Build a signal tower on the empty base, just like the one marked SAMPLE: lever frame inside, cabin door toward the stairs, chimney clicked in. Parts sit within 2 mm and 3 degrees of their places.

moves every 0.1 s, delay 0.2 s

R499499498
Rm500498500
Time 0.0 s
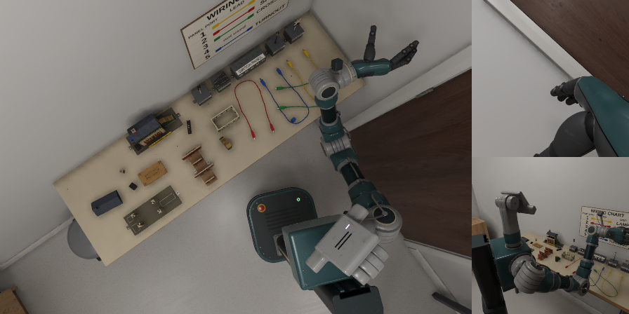C584 R610705355551491586583479448096t515488623i521606624m504606625r487607622l472604602e592785291

Ri498500500m500481499r500489501l500498501
Ri496500500m500456485r500458494l502476507
Ri495500500m502445462r502437467l506446496
Rm502460457r503451448l507440468
Ri498500500m502484470l505463455
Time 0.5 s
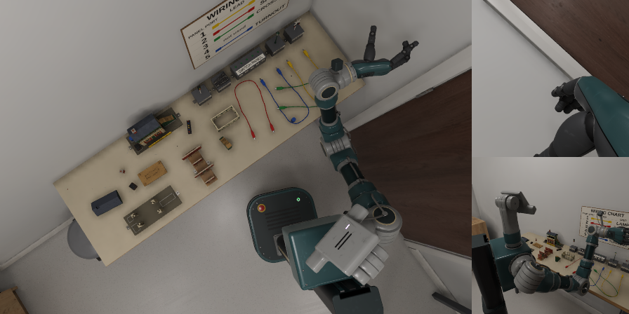C584 R610705354551491586583479448085t515488623i518605624m504571617r487575620l473588608e592785291

Rm501496488l501490466
Rm500499494l500500486
Rm500500495r500500495l500501494
B499502502
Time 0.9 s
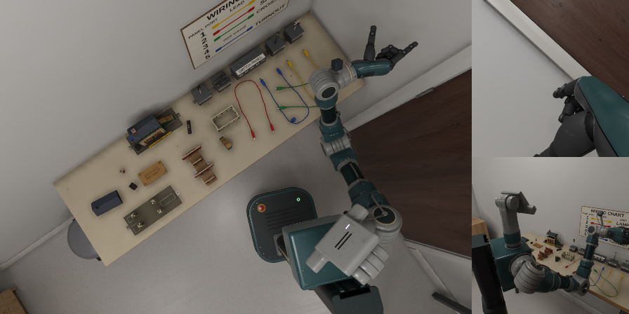C584 R610705354551491586583479448071t515488623i515605624m506543579r490540571l478538564e592785291

B498509509
B496518519
B493528529
B490537537
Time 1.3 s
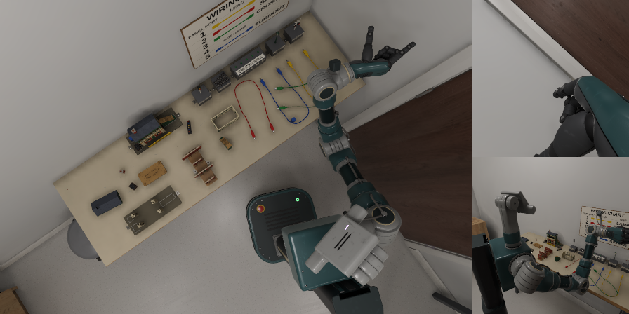C584 R606705354550492586584479450072t515488623i515606624m506544574r490540566l479539560e590785290

R498499498 B488545545
B486551552
B484557558
B482561563
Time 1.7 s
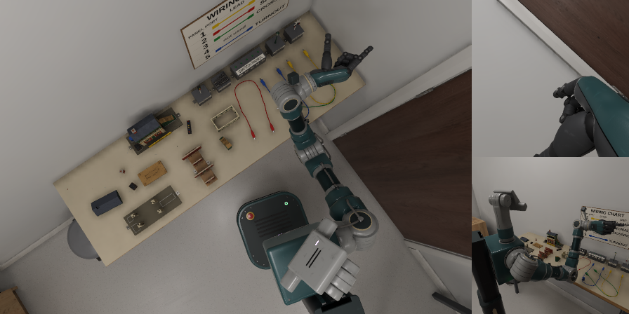C584 R573705349540491591589479460072t515488623i515606624m506544574r490540566l479539560e568785285

B481565568
B480568571
B480570572
B479570572
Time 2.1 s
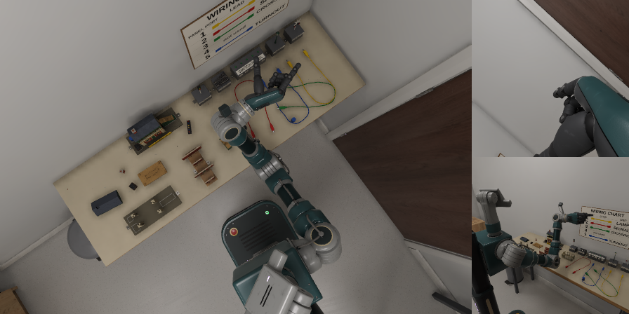C584 R522705333522491597595479477072t515488623i515606624m506544574r490540566l479539560e530785270

B479568571
B480566568
B482562564
B484558560
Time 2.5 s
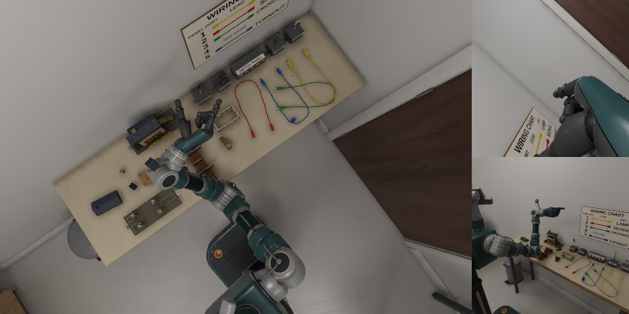C584 R469705305501491600598479497072t515488623i515606624m506544574r490540566l479539560e491785244

B486552554
B488546547
B490538539
B492530531
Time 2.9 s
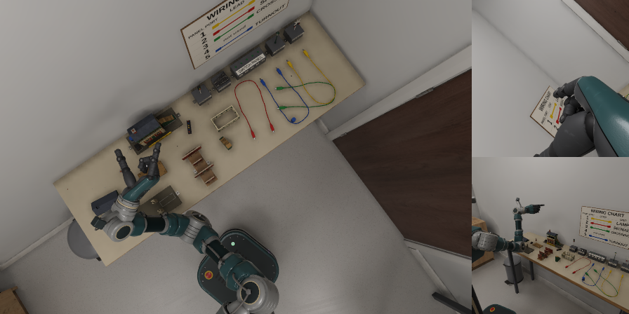C584 R432705274485491598597479513072t515488623i515606624m506544574r490540566l479539560e462785217

B494521521
B497511512
hold
hold
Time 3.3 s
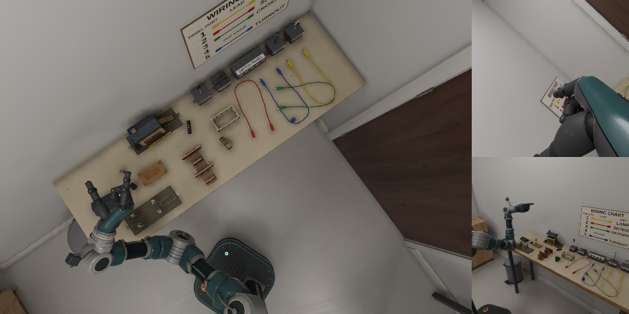C584 R416705256477491597595479521072t515488623i515606624m506544574r490540566l479539560e449785200

hold
hold
hold
hold
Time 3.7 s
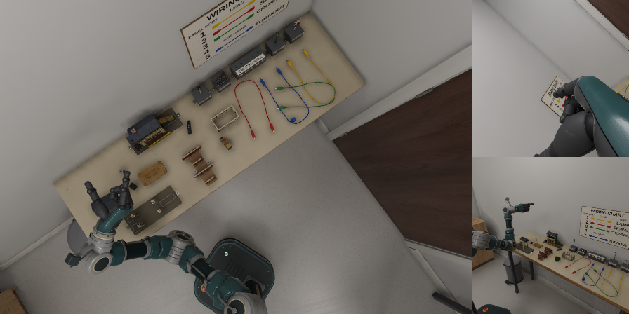C584 R416705257476492597595479521072t515488623i515606624m506544574r490540566l479539560e448785199

hold
hold
hold
R500498498501500500500
R500495498503500499500
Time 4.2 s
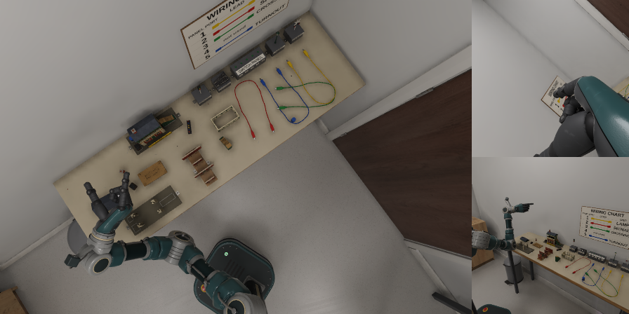C584 R415705256476491597595479521072t515488623i515606624m506544574r490540566l479539560e448785199

R500490497506500498500
R500485497509500498500
R499480495512500497500e508496516
R498476494515501496500e511495521
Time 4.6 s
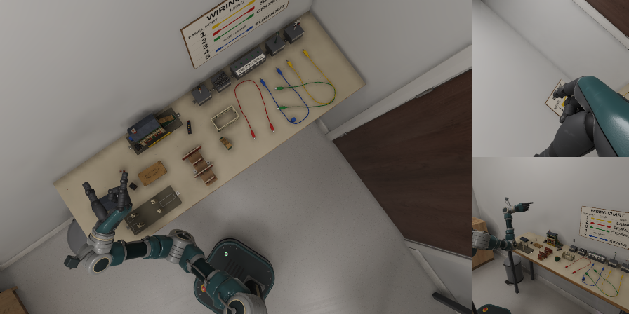C584 R415703256476486596595476520072t515488623i515606624m506544574r490540566l479539560e448785200

R496474492518501494500e514494523
R494472490521500492500e517494525
R492471488523499490500e520492528
R489472486525499488500e523490530
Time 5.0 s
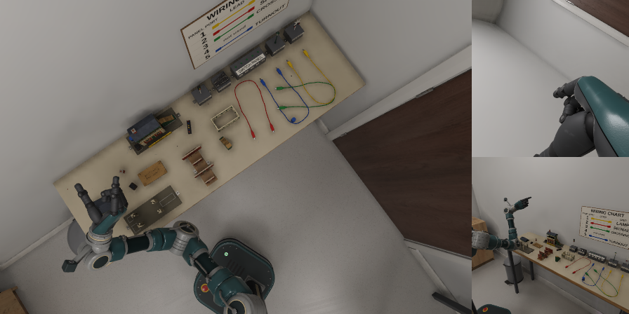C584 R414692254476467591593466512072t515488623i515606624m506544574r490540566l479539560e452783207

R485475484526499486500e526488531
R482480483527499484500e529486532
R479486483527499481500e533484533
R476494486527499478500e538481533
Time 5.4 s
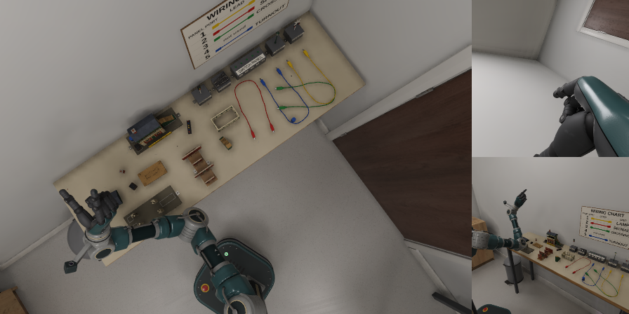C584 R408680248467442575585447497072t515488623i515606624m506544574r490540566l479539560e461779219

R473504490526500475500e542479532
R472514497524500472500e545477530
R473525506522501468500e548475527
R477535516519503466500e552474523
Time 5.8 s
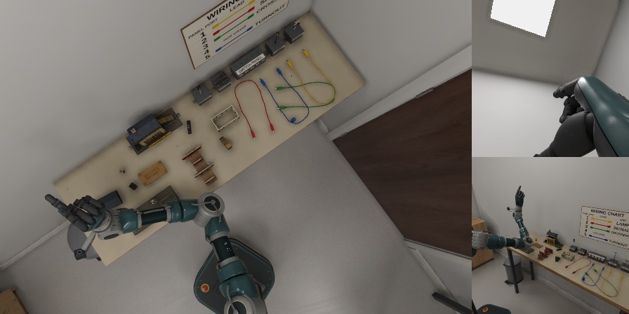C584 R397679242446433551564428474072t515488623i515606624m506544574r490540566l479539560e476772232

R483546527516505464500e554473519
R492555539513507463500e556471515
R503562551509510462500e557471510
R517567562505512462500e557470505
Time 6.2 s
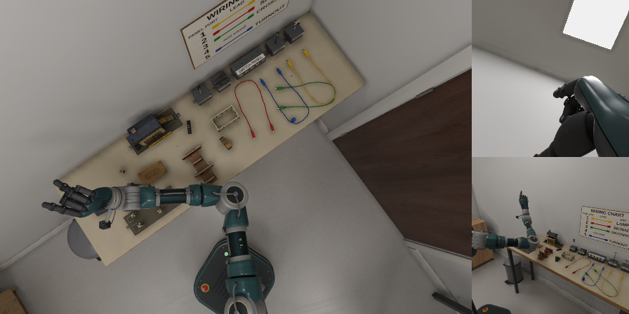C584 R386696250420455540523416451072t515488623i515606624m506544574r490540566l479539560e496762242

R533569569502515463500e559472499
R550569575499518464500e558474494
R566568576495520466500e555474490
R581565575492522468500e554475485
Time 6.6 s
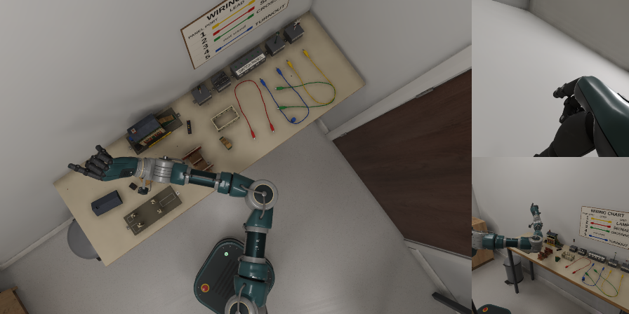C584 R395725278416497554469421447072t515488623i515606624m506544574r490540566l479539560e520750244

R595561570491524471500e551478481
R606557562490526473500
R615552553489527475500
R620546541489527478500e542484474
